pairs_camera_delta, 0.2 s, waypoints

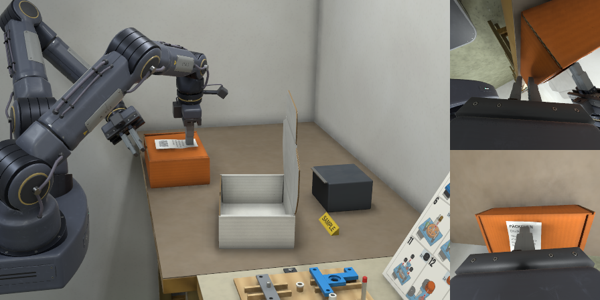R -98 -28 1703, -4 86 51, 19 51 -84, 0. L -242 -1 1715, 50 72 -48, 81 -59 -3, 12. Base. Camera 1459, 0 -95 -32

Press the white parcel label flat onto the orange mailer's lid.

R: position x=+1 y=+4 z=+0 rotation rx=+0.1 ry=+0.5 rz=-0.5 grip=+1 | L: position x=+3 y=+0 z=+1 rotation rx=-0.5 ry=+0.4 rz=+0.1 | base forward=+0 left=+0 turn_left=+0.0
